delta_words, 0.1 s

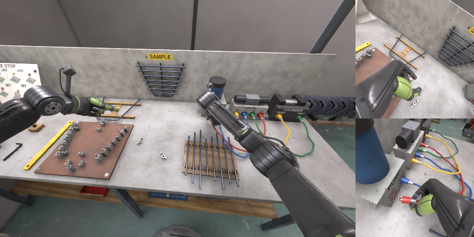R 183 505 532, -19 88 44, 96 25 -8, 0, tips 15 36 124, 16 58 125, 6 44 65, -10 42 58, -21 41 53. L -278 354 438, 73 61 32, 60 -34 -72, 14, tips 15 -26 125, 15 -67 125, 7 -43 74, -10 -40 66, -21 -39 60. Base. Camera 553, 0 69 73, 100 0 0

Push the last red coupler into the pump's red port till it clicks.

R right 1 close 1t502504499i501496499m500500500r500499500l501500500 L right 0t500500500i500500500m500500500r500500500l499500499 B500500500
